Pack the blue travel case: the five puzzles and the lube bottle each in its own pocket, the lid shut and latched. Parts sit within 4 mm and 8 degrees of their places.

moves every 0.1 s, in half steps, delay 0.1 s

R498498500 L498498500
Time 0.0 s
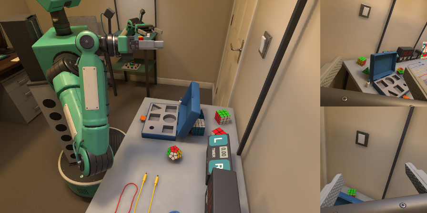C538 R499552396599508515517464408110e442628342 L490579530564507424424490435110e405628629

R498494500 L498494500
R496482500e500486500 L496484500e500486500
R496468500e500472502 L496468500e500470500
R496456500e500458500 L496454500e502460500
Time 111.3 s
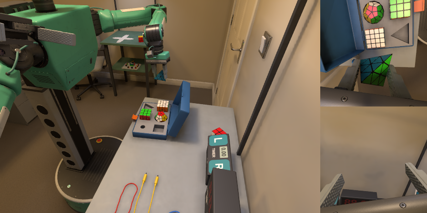C538 R457522317595508471475464410110e382598294 L499614454513599492411515543047e496557549

L440564480503470508500
L451586490502476506500
L466596498500482504500
L476598504498488502500
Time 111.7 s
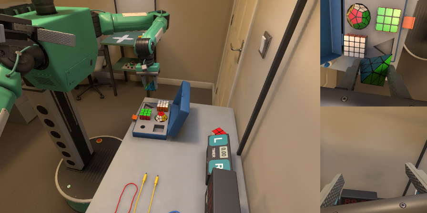C538 R457522317595508471475464410110e382597293 L485629449509600498402509519047e499565540

L484590507
L491576509500498500500e494536498
L497552508e494524498
L498530504e496516500
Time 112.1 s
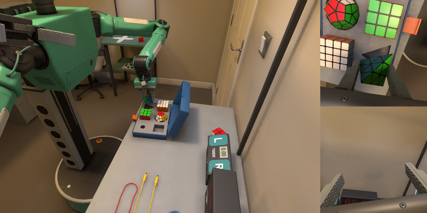C538 R457522317595508471476464410110e382598293 L482648450508600498401508514047e498576539

L498514504
hold
hold
hold
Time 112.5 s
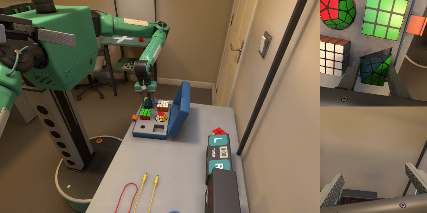C538 R457522317595508471476464410110e383598294 L482652450508600499401508514047e498579539

L498500502
L498506500
L498510500
L500510500
L500508502500498500500
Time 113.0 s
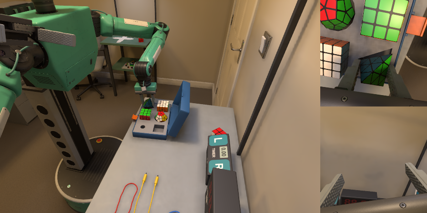C538 R457522317595508471476464410110e382598294 L481654450508600499401508514047e498580539

L498510502
L498510502
L500510502
L498510502
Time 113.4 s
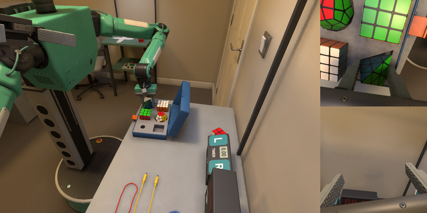C538 R457522317595508471476464410110e382598294 L482657450508600499401508513047e497581538

L498506502
hold
hold
L498498502500500500511
hold
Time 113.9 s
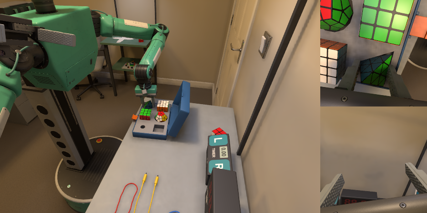C538 R457522317595508471476464410110e382598294 L482658450508600499401508513047e497582538

hold
hold
hold
L498494502
L498488502
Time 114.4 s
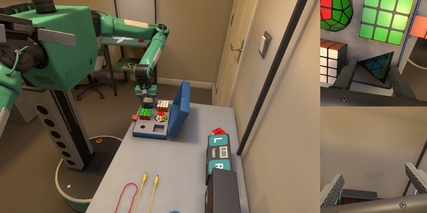C538 R457522317595508471476464410110e382598294 L482658450508600499401508513058e497582538

L498478502
L498470502
L500458502
L500450502
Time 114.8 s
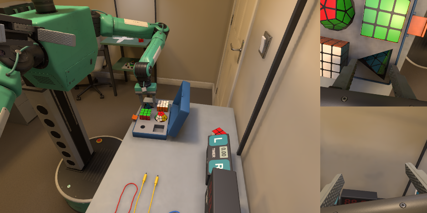C538 R457522317595508471476464410110e382598294 L482654450508600499401508513058e498580539

L498462502
L498484502
hold
hold
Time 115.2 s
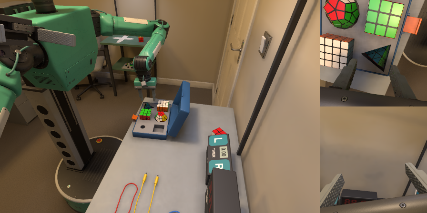C538 R457522317595508471475464410110e383598294 L482647450508600499401508513058e498576539

L498486500
L500468500
L502442498e506464500
L504420496498500500514e506452500
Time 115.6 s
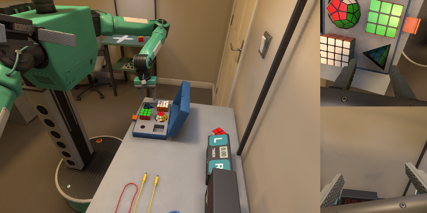C538 R457522317595508471476464410110e382598294 L482644450507600499401508513058e498575539

L509406491498498500500e506448498
L517400487498496502500e506448496
L528402478494494502500e506448494
L542412471492490503500
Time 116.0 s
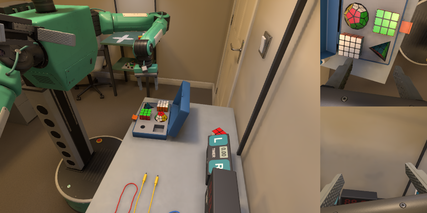C538 R457522317595508471475464410110e383598294 L484627448507600498401508512072e500564539

L561438461488486503500
L579464454484482501500
L591486449482480501500
L592494447482482501500
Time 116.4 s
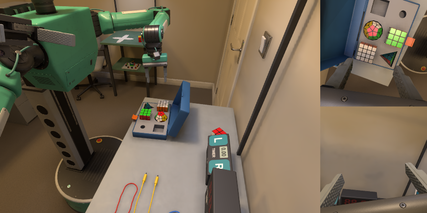C538 R457522317595508471475464410110e382598293 L497611439506599490400506501072e500558537

L592500445480484501500
L592500445480486499500
L592500445480486497500e508512467
L592502445480486497500
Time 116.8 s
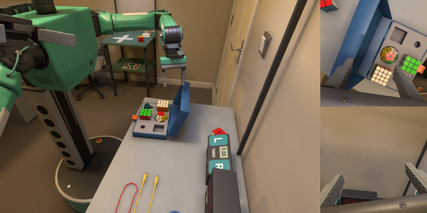C538 R457522317595508471476464410110e382598293 L517610427506597477401503488072e502562531

L594502445482486497500
L594502447482484497500
L594504447480480497500
L592506447480476495500
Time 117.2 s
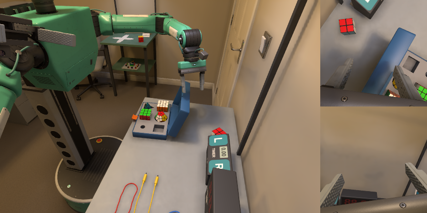C538 R457522317595508471475464410110e382598293 L535610416509594467402502479072e504565522

L593516449481472493500
L587532454483472493500
L569560463488478495500
L548582474492484497500
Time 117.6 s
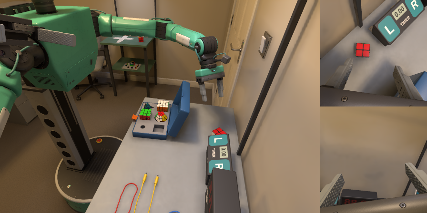C538 R457522317595508471475464410110e382598293 L558614404520588456409500459072e504569510

L531598484494488496500
L519602491496492496500
L508596495
L502580498
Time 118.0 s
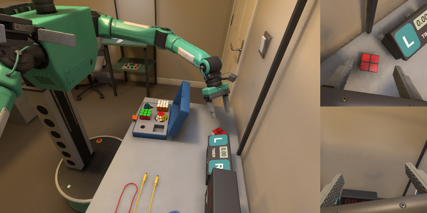C538 R457522317595508471476464410110e382598293 L566631399525585454413499451072e503580503

L500554500
L498532502
L498514504
hold
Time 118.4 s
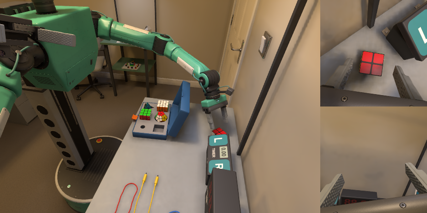C538 R457522317595508471476464410110e382598293 L567646398526585454413499450072e501586500

hold
hold
L502510498
L506526496500498498500
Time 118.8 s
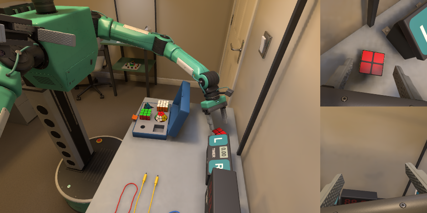C538 R457522317595508471476464410110e382598293 L566647398526585454413500450072e501587500

L505542492
L505546490498500500495
L503538492498500500500
L502522496500500498495
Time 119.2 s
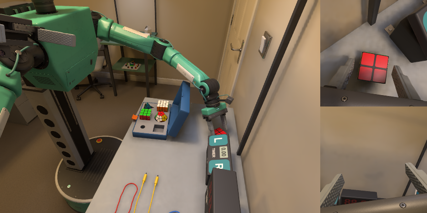C538 R457522317595508471476464410110e382598293 L568657396526585454413499450067e499591495

L500508500
L498502502500500500500
hold
L498498502500500500495
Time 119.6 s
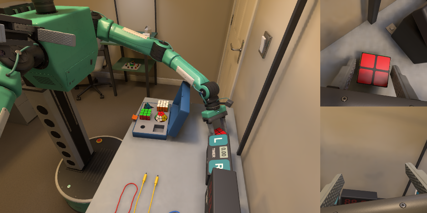C538 R457522317595508471476464410110e382598293 L569659396527585454413500450063e498592493

hold
L498496502500500500495
hold
L498496502500500500495
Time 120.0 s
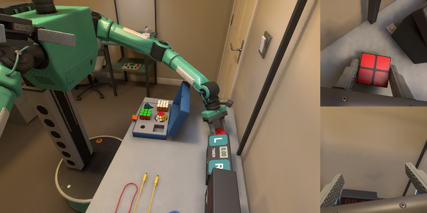C538 R457522317595508471476464410110e382598293 L569659396526585454413500450053e498592493

hold
L498498502500500500495
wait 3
L496484504
L494468504
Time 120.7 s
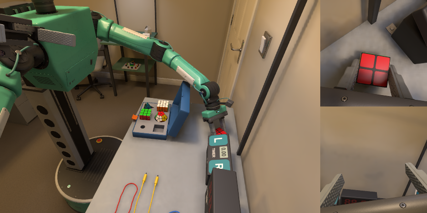C538 R457522317595508471476464410110e382598293 L569659396526585454413500450049e498592493

L493440509
L487416511
L483398513498502500500
L477394514500506500500
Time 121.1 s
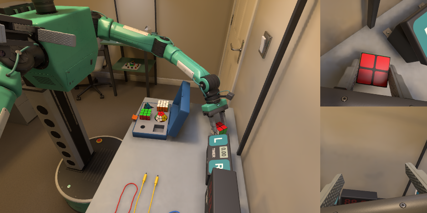C538 R457522317595508471476464410110e382598293 L567648397527585454413500450049e501587498

L471394512500508500500
L461396511500510500500
L449404512500514500500
L435412511500520500500
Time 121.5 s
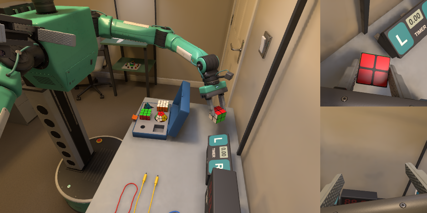C538 R457522317595508471476464410110e382598293 L561625399525585453411501454049e503576507

L421424510500528502500
L409436511500532502500
L401448513500534500500e499480536
L395456516500536500500e498484532
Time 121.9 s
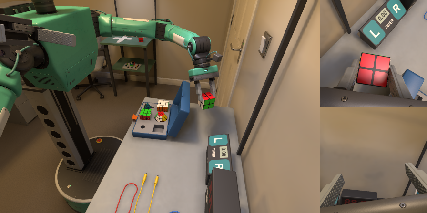C538 R457522317595508471476464410110e382598293 L548610400517585450405500469049e504570515

L391466518500536500500e496490534
L391480522498534502500
L393500522498530502500
L399524521500526502500
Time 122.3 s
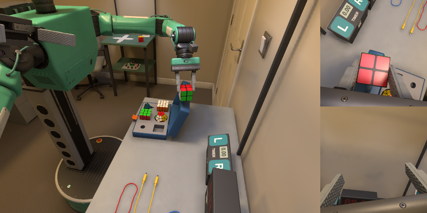C538 R457522317595508471476464410110e382598294 L523602404503585447400501496049e503567523

L417556516500518502500
L436582509500512502500
L454596503500508500500
L464602501500506500500
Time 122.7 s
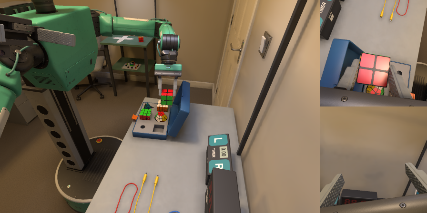C538 R457522317595508471476464410110e382598294 L505613407495585447401500510049e502574528

L470602500
L474600500
L480592499e488546495
L484578499e490536495
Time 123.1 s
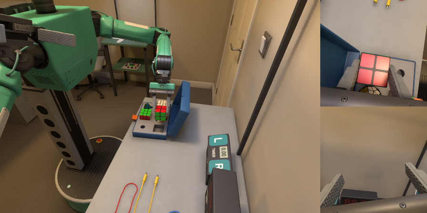C538 R457522317595508471476464410110e382598294 L499632407493585447401500513049e499586528

L488554501
L492532501
L496512500
hold
